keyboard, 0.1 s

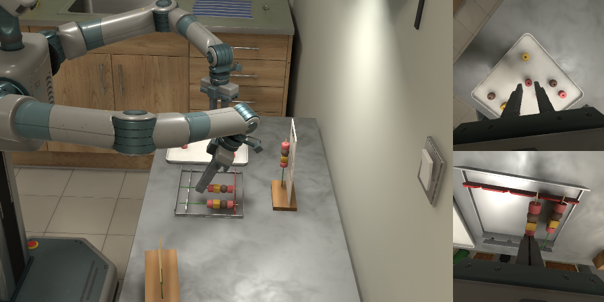R -47 961 1389, -44 90 1, -2 0 -100, 2. L 1 943 1738, 0 100 0, 79 0 -61, 32. Base. Camera 1005, 2 51 86, 100 -3 0

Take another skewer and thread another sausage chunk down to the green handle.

R> f4 x2
